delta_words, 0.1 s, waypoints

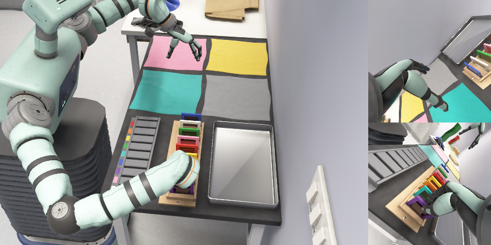R -11 896 679, 0 100 0, 11 0 99, 1, tips 13 32 104, 17 45 106, 3 46 105. L -5 740 1079, 0 100 0, -99 0 11, 81, tips 13 10 103, 18 -89 104, 3 -90 105. Base. Camera 973, 0 70 72, 100 0 0

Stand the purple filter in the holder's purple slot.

R right 0 tipaway 0 close 1t502517493i500489495m500496498 L right 0 tipaway 0 B501500500
